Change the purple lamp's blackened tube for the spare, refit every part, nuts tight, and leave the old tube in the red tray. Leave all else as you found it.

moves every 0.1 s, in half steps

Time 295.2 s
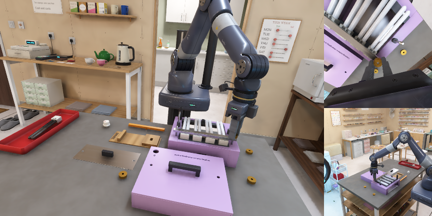C523 R567578383500600501570500572023e547470447

hold
hold
R499500502500500500511
hold
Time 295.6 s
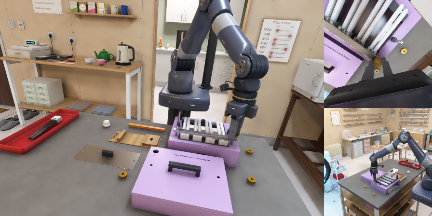C523 R567579383500600500572500570028e547470447

hold
hold
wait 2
R499478502
R497458501500498500500
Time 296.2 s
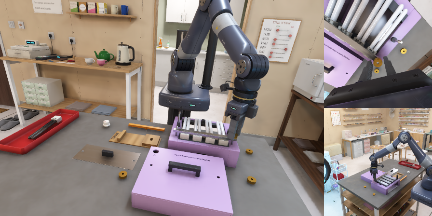C523 R567577382500600500572500570034e547469447

R485458499500488500500
R470470494500472500500
R445484485500448500500
R421496478500426500500
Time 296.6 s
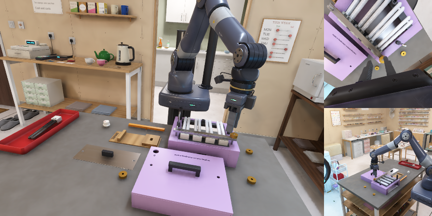C523 R561571381500600500555500584034e543467449

R403506475501410498500
R395512473501400498500
R391516472500398500500
R392518470498398499500
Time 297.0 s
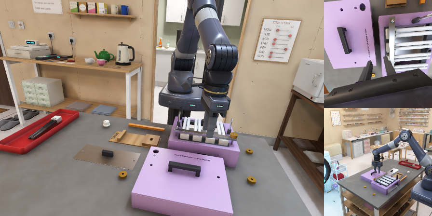C523 R539573374500600500487500599034e533469445

R396520472498398499500
R397520473500398500500
R396522472500398500500
R396524472500400500500
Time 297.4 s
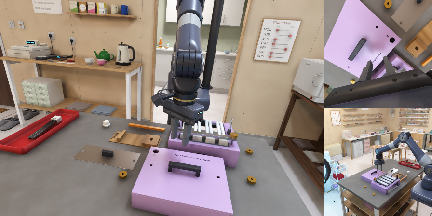C523 R517578367501600500423500564034e522475439

R395526473500400500500
R396526472498398499500
R400526472498402499500
R403528475499406502500
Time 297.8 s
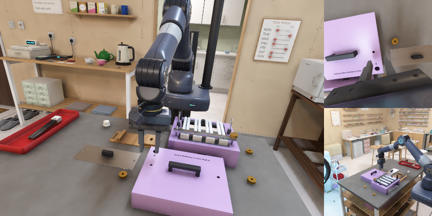C523 R494584361501600500400501495034e511486433

R416528480499418502500
R434524484498434499500
R454520488498454499500
R472516493499472502500
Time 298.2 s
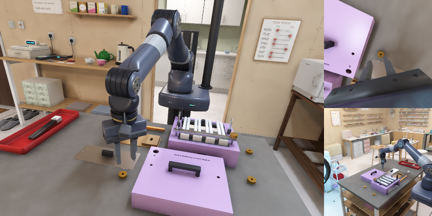C523 R479589357501600500414501448034e503496429

R487510498499486502500
R496502500
hold
R501498503500500500500
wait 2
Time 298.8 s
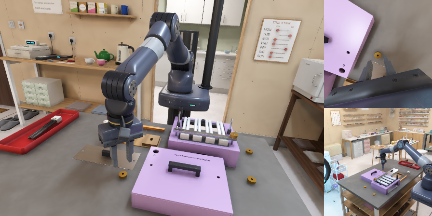C523 R478591356500600500418500443034e502497429

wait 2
R500514500
R502530501
R502546501
R501548503
